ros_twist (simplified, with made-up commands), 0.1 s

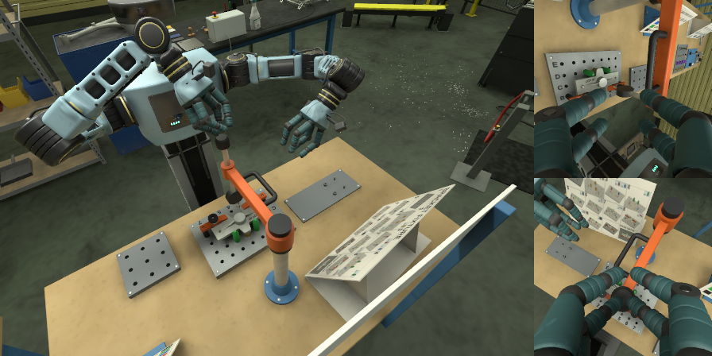R 435 4 478, 50 29 -82, 51 -86 1, 5, tips 19 -6 131, 19 15 131, -19 12 131, -19 -8 131. L 501 173 369, 0 -71 -71, 0 -71 71, 34, tips 19 25 131, 19 -25 131, -19 -25 131, -19 25 131. Base. Camera 939 -170 862, -58 33 -74, 54 84 -5

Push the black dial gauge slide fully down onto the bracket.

right_twist: {linear: {x: 0.000, y: 0.000, z: 0.000}, angular: {x: 0.00, y: 0.00, z: 0.00}}
right_gripper: {position: 0.001}
right_thumb: {thumb_x: 0.000, thumb_y: 0.000, thumb_z: 0.000}
right_index: {index_x: 0.000, index_y: -0.017, index_z: -0.001}
right_middle: {middle_x: 0.000, middle_y: -0.014, middle_z: -0.001}
right_ring: {ring_x: 0.000, ring_y: 0.000, ring_z: 0.000}
left_twist: {linear: {x: 0.000, y: 0.000, z: 0.000}, angular: {x: 0.00, y: 0.00, z: 0.00}}
left_gripper: {position: 0.034}
left_thumb: {thumb_x: 0.000, thumb_y: 0.000, thumb_z: 0.000}
left_index: {index_x: 0.000, index_y: 0.000, index_z: 0.000}
left_middle: {middle_x: 0.000, middle_y: 0.000, middle_z: 0.000}
left_ring: {ring_x: 0.000, ring_y: 0.000, ring_z: 0.000}
cmd_vel: {linear: {x: 0.000, y: 0.000}, angular: {z: 0.00}}
